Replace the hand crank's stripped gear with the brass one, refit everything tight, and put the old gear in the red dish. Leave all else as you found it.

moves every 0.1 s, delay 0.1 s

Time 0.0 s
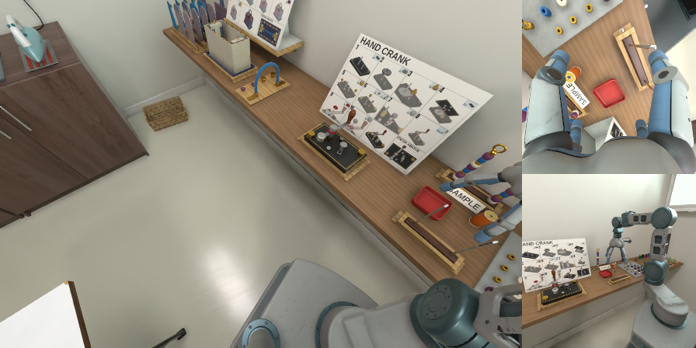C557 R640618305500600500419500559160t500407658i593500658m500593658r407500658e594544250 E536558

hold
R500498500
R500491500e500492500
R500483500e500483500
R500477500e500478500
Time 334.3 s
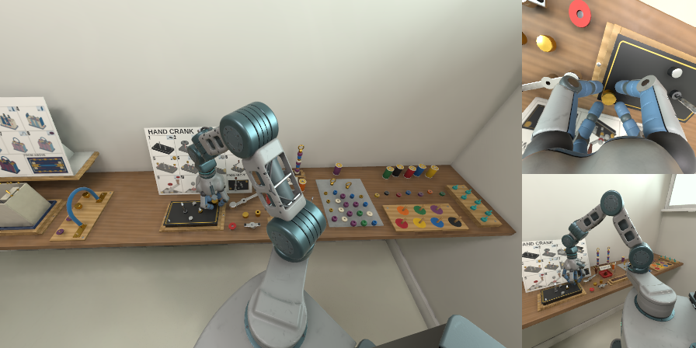C544 R453670387500600500406500533036t500472658i528500657m500528657r473500657e495560348 E457545

R499500500500447500500
R500500500500447500500
R501500500500447500500
R500500500500447500500
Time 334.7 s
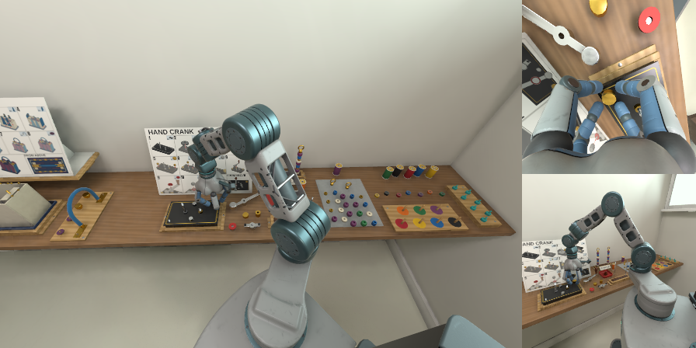C544 R453670387500600500410500456036t500472658i528500657m500528657r473500657e495561348 E457545

R499500500500447500500
R500500500500447500500
R500500499501447500500e502503498
R500500499501447500500
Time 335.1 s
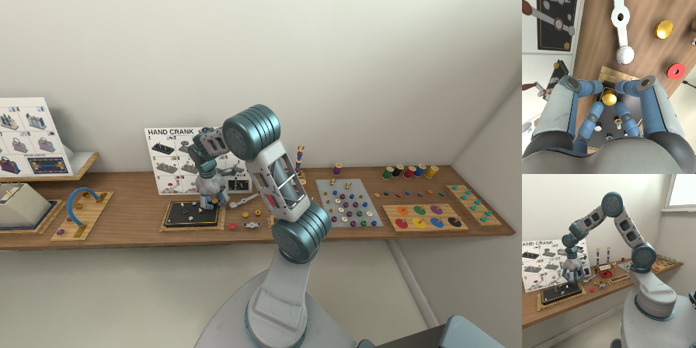C544 R453670387500600499468499405036t500472658i528500657m500528657r473500657e495561348 E457545

R500499500500448500500
R500499501500448500500
R500500500500459500500
R500500499500479500500
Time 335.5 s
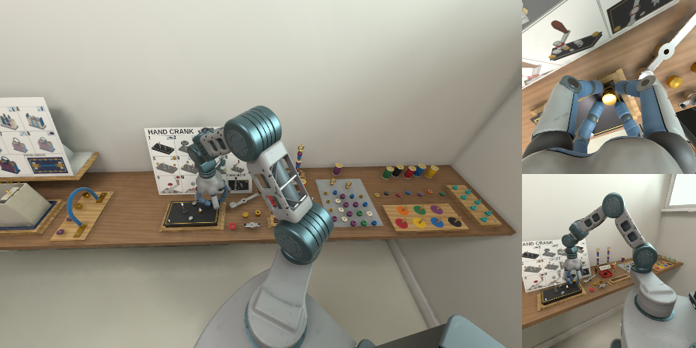C544 R453669387500600500544500410036t500472658i528500657m500528657r473500657e496561348 E457545

R500500500
hold
hold
Rt500506500i495500500m500496500r504500500
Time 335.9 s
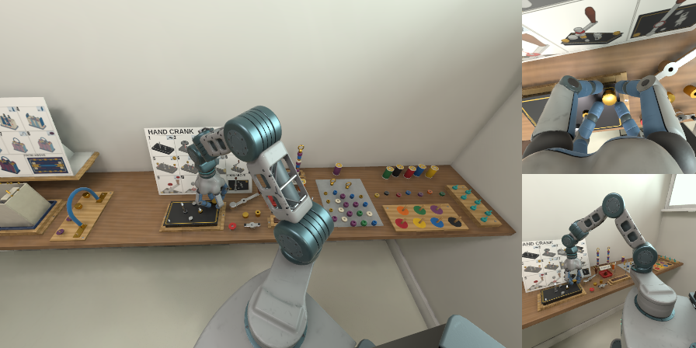C544 R453669387500600500560500420036t500472658i528500657m500528657r473500657e496561348 E457545

hold
Rt500506499i495500500m500496500r504500500
Rt500506500i495500500m500496500r504500500
Rt500505500i495500500m500496500r504500500
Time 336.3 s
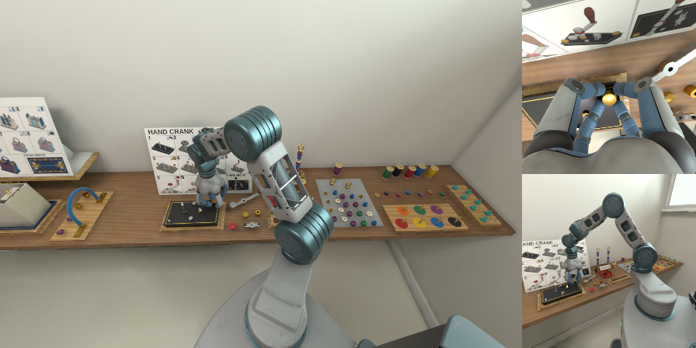C544 R453669387500600500559500420027t500478658i523500657m500525657r476500657e496561348 E457545

Rt500499500i495500500m500496500r504500500
Rt500499499i499500500m500495500r504500500
Rt500506498i494500497m500495498r505500498
Rt500516493i480500489m500481490r519500490
Rt500523488i468500480m500470481r530500481
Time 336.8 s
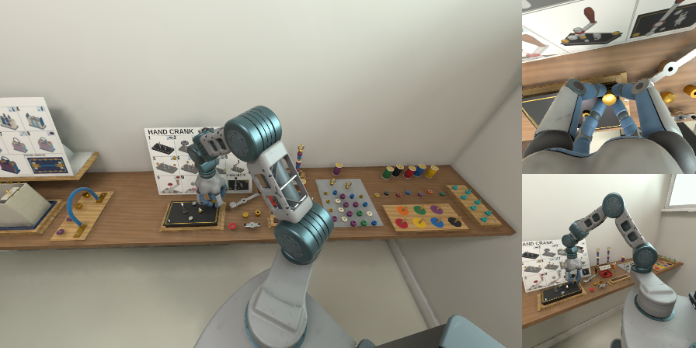C544 R453669387500600500559500420020t500481657i520500658m500520658r480500657e496561348 E457545

R500500500500512500500t500518491i474500485m500475485r524500486
R500500499500533500500t500517491
R500500499500547500500t500518490i473500484m500474484r525500485e502501499
R500499499500552500500t500521488i470500481m500471482r528500482
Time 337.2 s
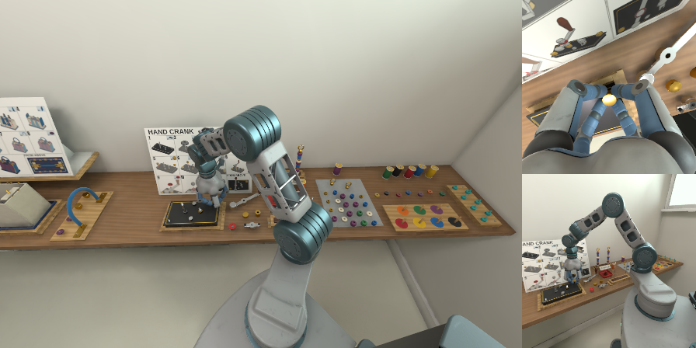C544 R453670387500600500531500405017t500483657i518500657m500519657r481500657e496561348 E457545

R500499499500553500500t500523487i467500478m500468479r531500479
R500500500500553500500t500524485i466500476m500467477r533500477
R500499500500553500500
R499499500500553500500i466500477
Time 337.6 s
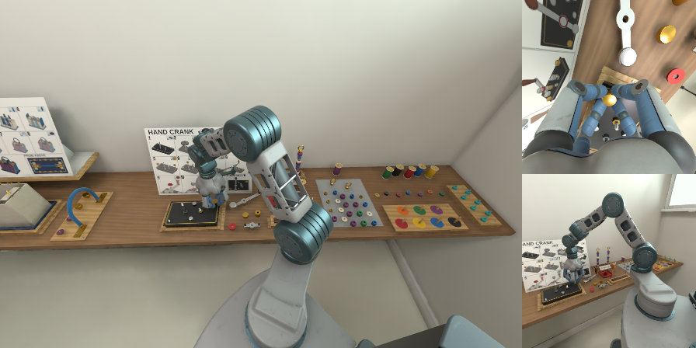C544 R453670387500600500455500411017t500483657i518500657m500519657r482500656e496561348 E457545

R499499500500553500500
R499499500500553500500
R499499500500553501500e501500500
R499499500500553501500
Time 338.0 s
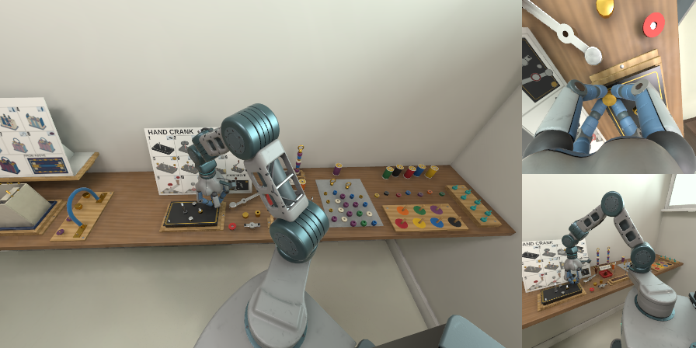C544 R453670387501600500405500469017t500483657i518500657m500519657r482500656e494560348 E457545

R499499500500553500500
R499499501500553500500
R499499501500553500500
R499499501500553500500i466501477r532501478
